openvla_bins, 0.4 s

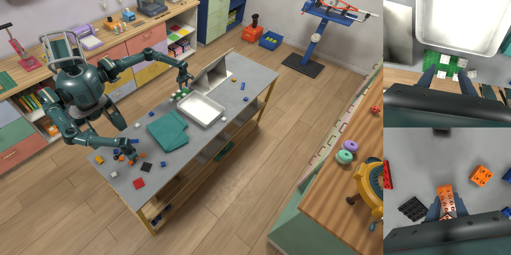R -401 222 1445, 0 60 80, -81 -47 35, 30. L -67 -334 1761, -1 61 79, -69 57 -45, 54. Base. Camera 2114, 1 -60 -80

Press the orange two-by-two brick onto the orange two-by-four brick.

91 101 92 128 122 120 50 88 167 86 128 139 142 126 128 128 128
